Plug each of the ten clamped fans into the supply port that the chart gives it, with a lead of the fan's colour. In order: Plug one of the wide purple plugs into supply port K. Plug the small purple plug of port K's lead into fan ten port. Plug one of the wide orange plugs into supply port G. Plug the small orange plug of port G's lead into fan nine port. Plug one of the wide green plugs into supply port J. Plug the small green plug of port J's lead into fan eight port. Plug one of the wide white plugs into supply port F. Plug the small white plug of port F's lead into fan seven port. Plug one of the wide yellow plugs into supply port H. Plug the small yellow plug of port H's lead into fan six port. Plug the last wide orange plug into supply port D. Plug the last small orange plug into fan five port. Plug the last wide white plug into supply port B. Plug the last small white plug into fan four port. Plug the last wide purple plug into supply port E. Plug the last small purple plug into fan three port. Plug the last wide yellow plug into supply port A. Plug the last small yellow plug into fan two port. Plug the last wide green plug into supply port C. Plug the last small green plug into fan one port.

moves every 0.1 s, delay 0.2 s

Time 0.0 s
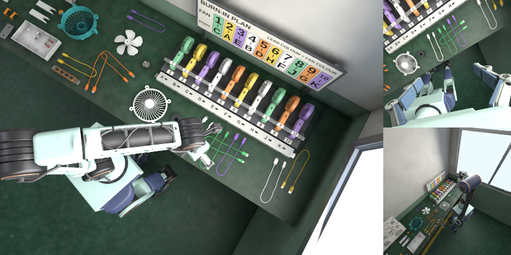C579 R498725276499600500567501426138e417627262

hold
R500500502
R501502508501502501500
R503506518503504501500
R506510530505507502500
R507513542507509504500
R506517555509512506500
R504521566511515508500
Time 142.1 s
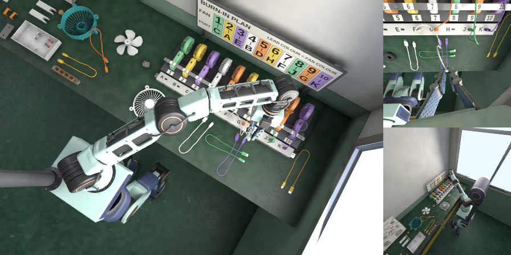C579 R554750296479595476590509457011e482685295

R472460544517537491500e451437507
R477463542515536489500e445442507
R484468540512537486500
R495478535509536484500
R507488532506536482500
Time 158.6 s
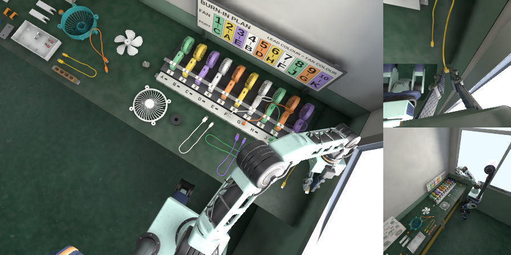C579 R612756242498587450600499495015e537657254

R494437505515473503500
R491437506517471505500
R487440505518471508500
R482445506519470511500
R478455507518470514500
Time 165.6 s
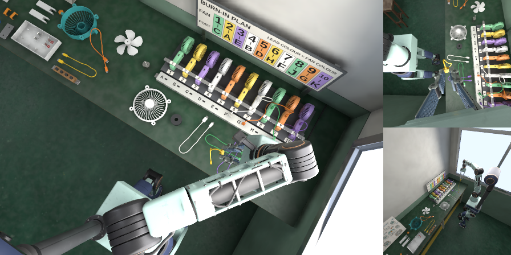C579 R525700269459590515533500594015e472630227

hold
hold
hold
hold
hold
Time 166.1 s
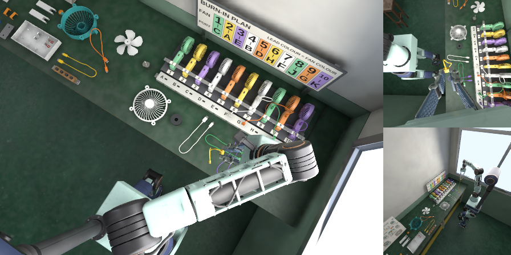C579 R525700269459590515533500594015e472630227

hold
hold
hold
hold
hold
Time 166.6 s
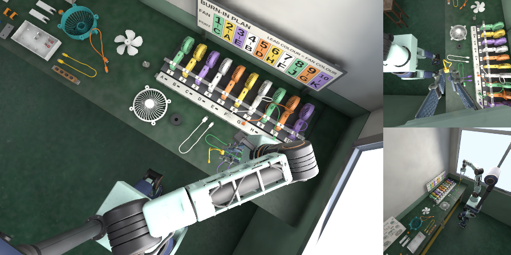C579 R525700269459590515533500594015e472630227

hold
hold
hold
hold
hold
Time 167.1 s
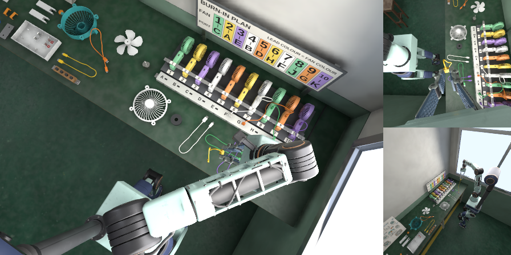C579 R525700269459590515533500594015e472630227

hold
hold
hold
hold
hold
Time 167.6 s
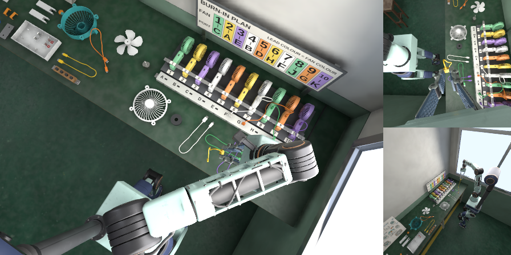C579 R525700269459590515533500594015e472630227

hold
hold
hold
R500516500501501503500
R500534499502501505500
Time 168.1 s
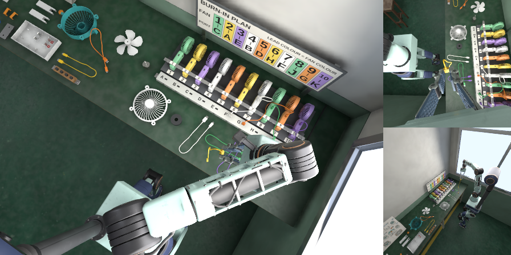C579 R525700269459590515533500594015e472630227

R502548499503502507500
R505551499503504508500
R517549503504509508500
R531546506506514507500
R542542507507518507500
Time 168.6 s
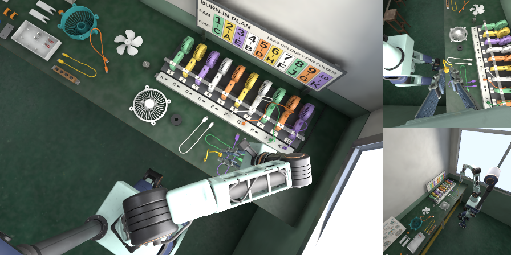C579 R528723269448582523540500592015e484635234

R548540509508521506500
R550538510508522505500
R549537510508523504500
R544537513507526502500e529525500
R539539517506530501500e519518501
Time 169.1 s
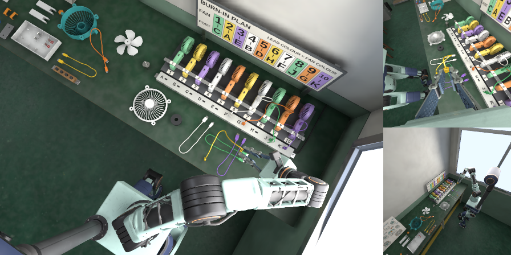C579 R553745274452571552571496571015e510652238

R530540522504534500500e506507502
R522538524501538500500e494496505
R514537527499541500500e485489511
R508535528497541500500e480487515
R504534528496541501500e479490519
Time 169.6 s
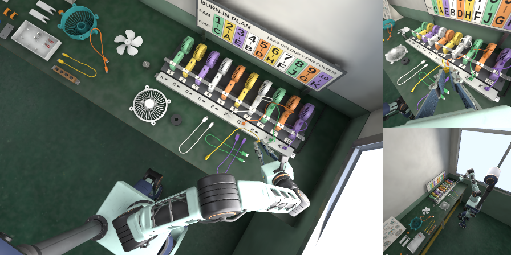C579 R567767285492566574599495515015e513656241

R503533526497539502500e481497524
R502534521497534503500e486505529
R501533517498527503500
R500526510499516501500
R499521505499507500500
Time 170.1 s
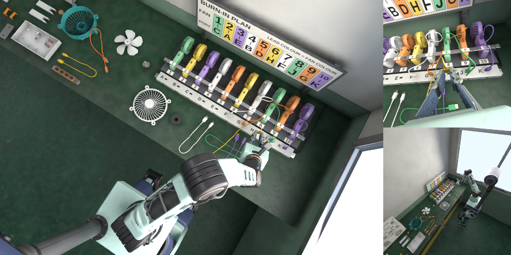C579 R570785297535571561588498452015e506657254

R499513502500502500500
R500508502
R500503502
R500501501
R499500501
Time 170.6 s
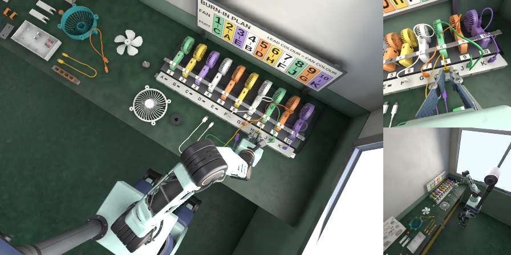C579 R569793298539571558585498447015e507662259

hold
hold
hold
hold
hold
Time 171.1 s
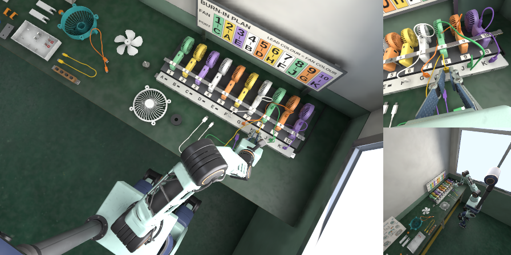C579 R569793298539571558585498447015e507662260

hold
hold
hold
hold
hold
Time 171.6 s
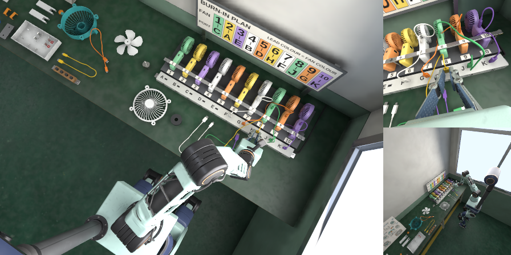C579 R569793298539571558585498447015e507662259

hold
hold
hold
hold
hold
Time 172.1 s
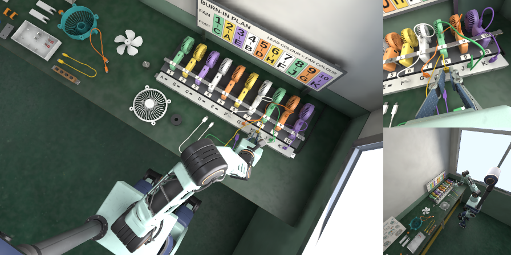C579 R569793298539571558585498447015e507662259

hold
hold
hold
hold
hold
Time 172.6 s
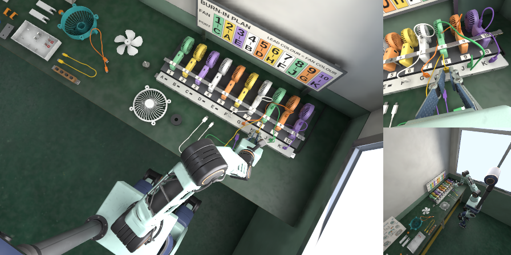C579 R569793298539571558585498447015e507662259

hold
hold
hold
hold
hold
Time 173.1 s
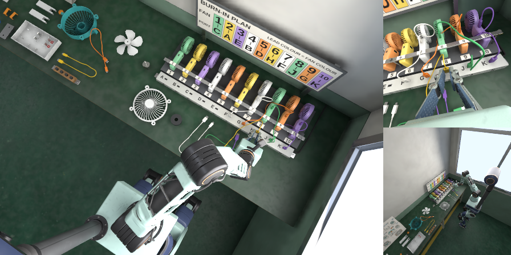C579 R569793298539571558585498447015e507662259

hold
R501502500501500499500
R502505501
R503506502
R502505503501500500500
R501504502
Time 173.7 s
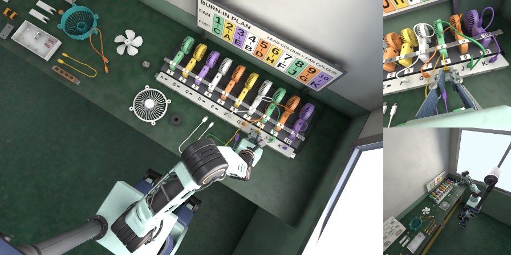C579 R570794298539571559585498447015e508664261

R500504500
R500507500
R500510500
R500513500
R500514500
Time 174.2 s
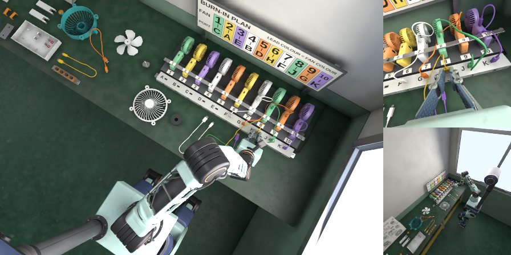C579 R570796298540569560585498447015e509666261

R500513501
R499509500
R500504500
R500499500e498494496
R500498500e499494496
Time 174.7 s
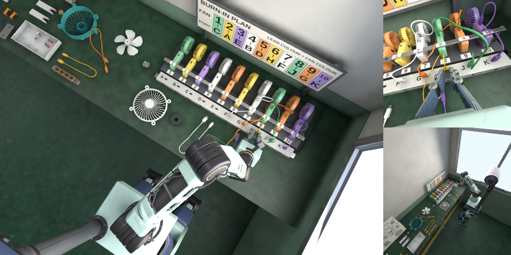C579 R570797299540569561585498447014e510667262

Re499497498
hold
hold
R499499499500500500534
hold
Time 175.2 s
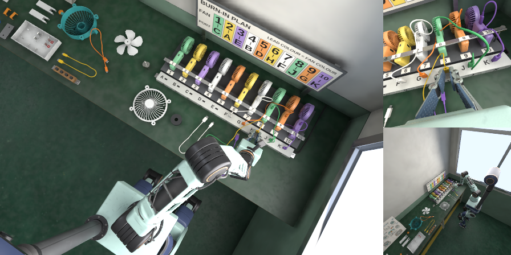C579 R570797299539570559585498447015e510666261

hold
R500500500
hold
hold
R499498499
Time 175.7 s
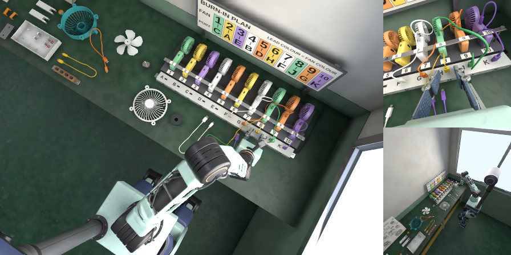C579 R570797299539570559585498447049e509666261

R496487494
R491474488500501501500
R481469484499503509500
R472471483498506518500e483459460
R469482485498507524500e492468456
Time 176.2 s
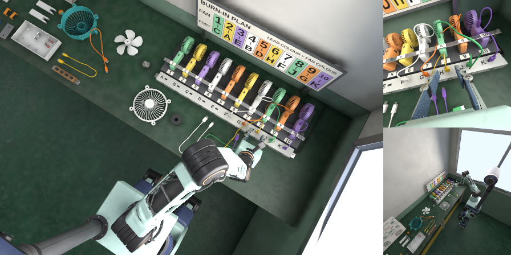C579 R567789295538571559584500446049e504656255

R470492489498507526500e501482462
R470498492497506528500
R470498493496504528500
R468500493494502528500
R466501493488500528500
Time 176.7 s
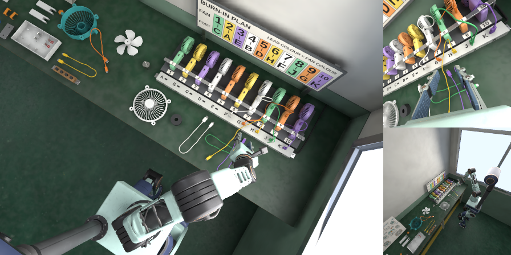C579 R551782289510585553569532436049e502646240

R466501494481497527500
R469501496474495523500
R474502497469494520500
R477502497467495519500e498536551
R478502497466497520500e504547550
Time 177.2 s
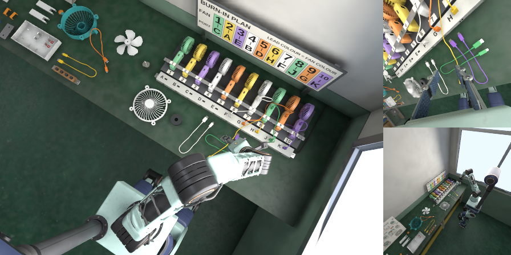C579 R534782286468592523554538425049e499653257

R478501498467499521500e511555543
R479502498468501522500
R482511498473502520500
R487520497480502515500
R492522496488502510500
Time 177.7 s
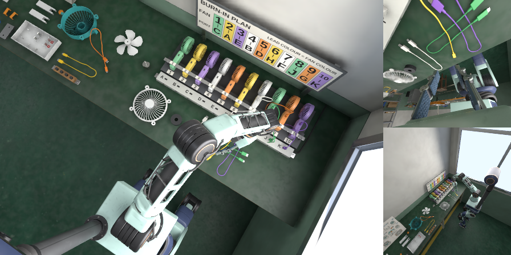C579 R523782285436571472547508412049e505681278

R497519497
R499512497
R500507499500500500500
hold
hold
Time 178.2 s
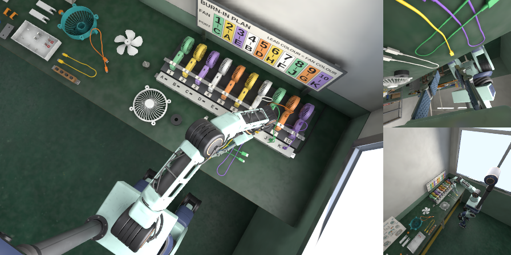C579 R520791283427558464545500411049e509695280

hold
hold
hold
R500508490500494499481
R501516481501490499500
R501521483501491499500
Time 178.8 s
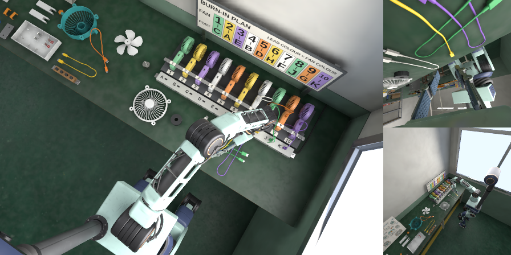C579 R520792283428559463546500411049e509695280

R501522490500494499500
R500518496
R500512499
R501508499
R501504500
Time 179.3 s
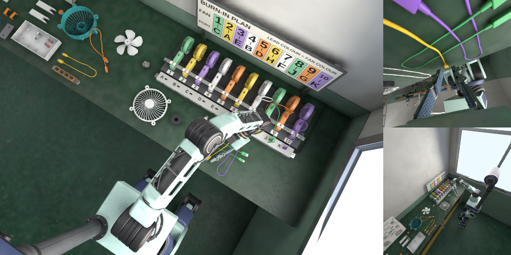C579 R520802277433559455556500417030e509700282

R500502500
hold
R500500500
hold
hold
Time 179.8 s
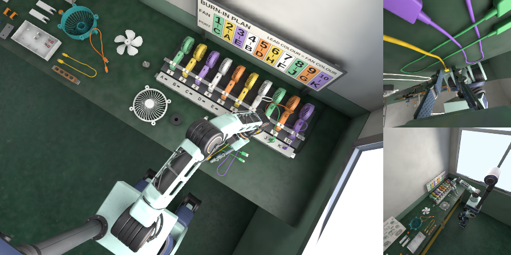C579 R520803277434560455556500417030e509701282

hold
R500500500500500500470
hold
hold
hold
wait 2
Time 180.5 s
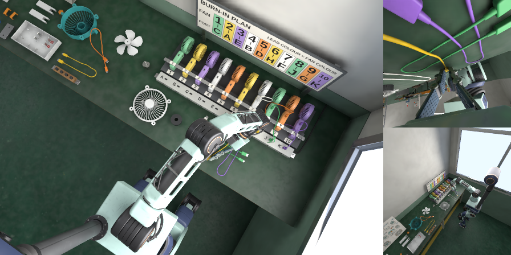C579 R520803277434560455556500417011e509701282

R500497500
R501484499
R502469499
R503457503502503497500e489463496
R505451510505506493500
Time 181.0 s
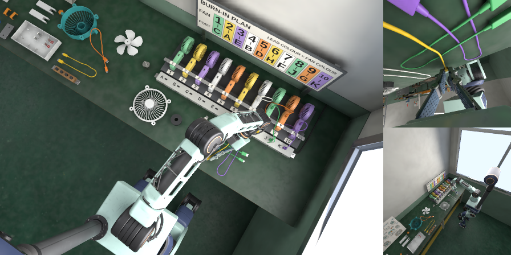C579 R521797276434560455556500417011e508695281

R508448520508511486500
R512447528510515480500
R514446535511519476500
R516447539511521473500
R516449539509520472500
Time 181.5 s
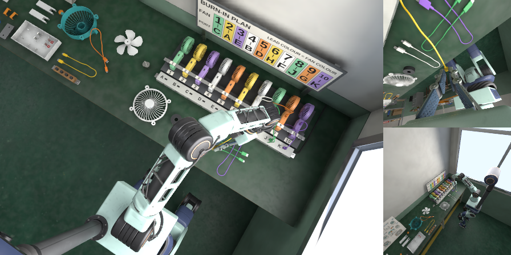C579 R526769288448583480535500406011e494663272

R516447540507521470500e445457479
R516449539504521469500
R518451541501521469500
R524461546498523469500
R528477549496523470500
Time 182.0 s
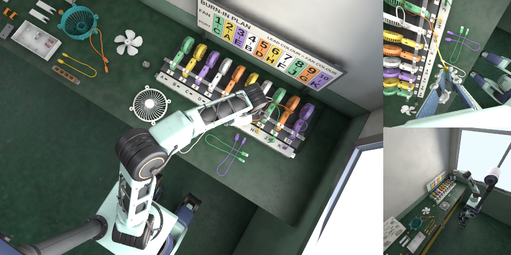C579 R535741310499600501496501400011e467643262

R533496552493522472500
R536512552492520475500
R534526547492517480500
R530533539493514484500
R521540532494511488500
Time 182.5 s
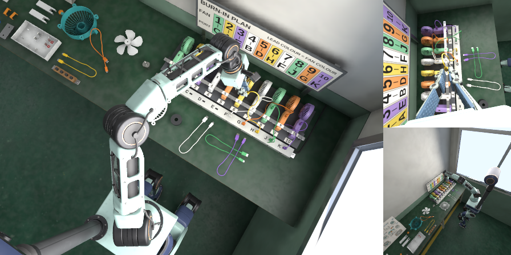C579 R552740336541589481458500409011e461668288

R512547526495508492500
R503551518497504496500
R495550511
R492545506500500500500
R492541504
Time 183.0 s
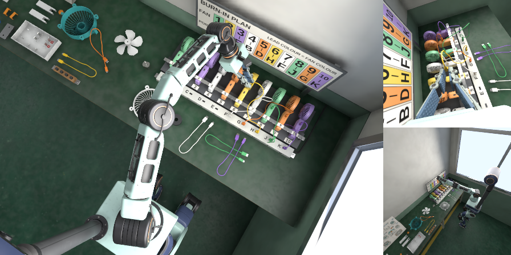C579 R557763349549581469447500415011e472697299

R495534502500500500500
R498525501
R499517501
R500510500
R500505500
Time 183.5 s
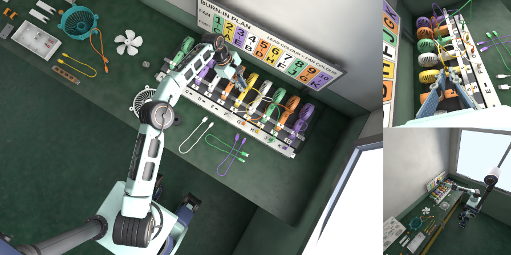C579 R555779350550581469447500415011e471706300

hold
hold
R500500500
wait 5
R499504501499500497500
R499506502499501494500
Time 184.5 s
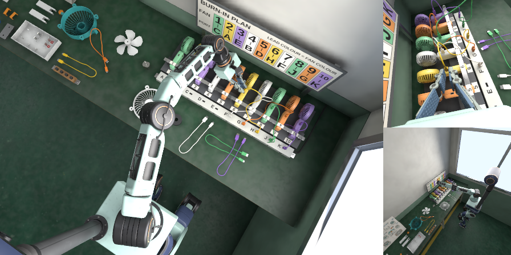C579 R555781350550581469447500415011e471706301

R501507501
R503505499
R503505498500500500500
R500505499
R500507500
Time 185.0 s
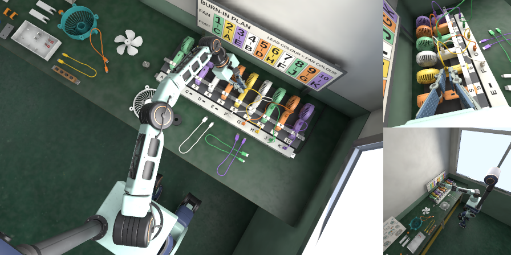C579 R555783350554578468446502416011e470710301

R500510499
R500513499
R501514499
R501514499
R501510499
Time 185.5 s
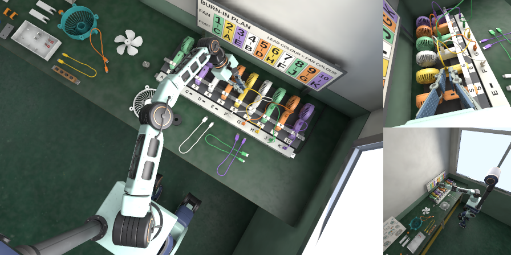C579 R555785350555577467446503416011e470712301

R501505499
R501500499
R501499499
hold
hold
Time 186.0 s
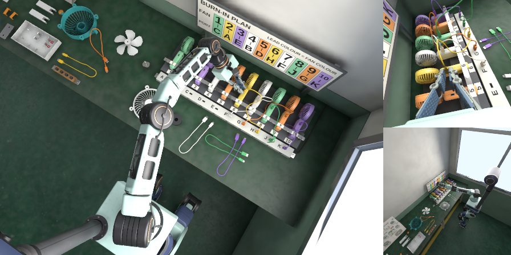C579 R555785350554578468446502416011e470710301

R501499499500500500519
hold
hold
R499500501
hold
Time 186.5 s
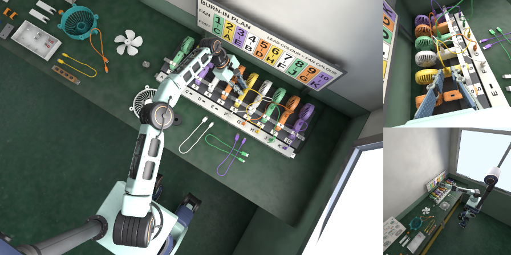C579 R555784350553578468446502416030e470710301

hold
R498493501
R495479503e495493501
R490466503500498501500
R484459503501495503500
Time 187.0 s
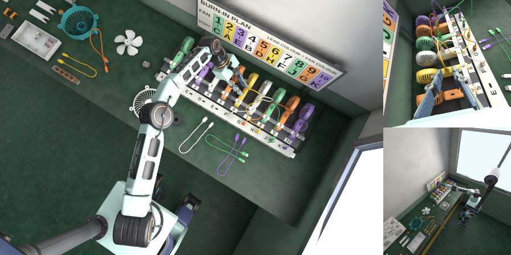C579 R554780351553578468446502416030e469708301

R478463500503490506500
R472476495505483511500
R467486491505478515500
R462490487504475517500
R458493485503472520500
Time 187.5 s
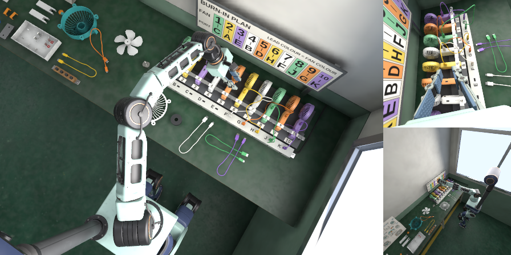C579 R542765350546588486468501405030e454680295

R456494484501470522500
R457494484498469523500
R458495486495469522500
R458496487493469521500
R459499487491468519500
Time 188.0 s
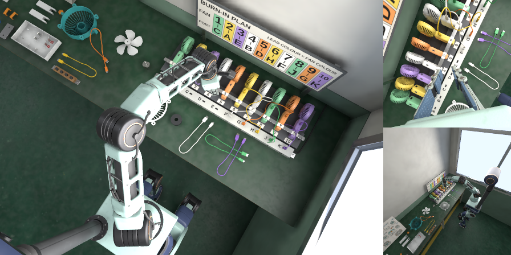C579 R518761342512599503524500403030e460655278

R461500488489467518500
R463502489488467516500
R466504491487467513500
R467506492486466510500
R468508494486466508500
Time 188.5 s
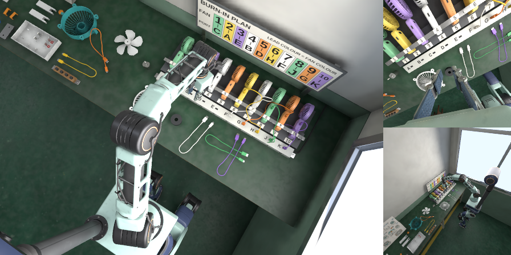C579 R497761336485597482576499435030e466657279

R470509495486466506500e486526522
R471510496486464504500
R471510498487465502500
R472510499487465501500
R473511499487465498500
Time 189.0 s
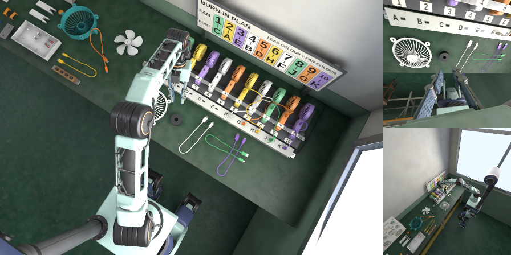C579 R481766334499587452600499496030e458670290

R473511499487465497500
R474510499489467496500
R477509499491470495500
R482507500493477495500
R489504500496485496500
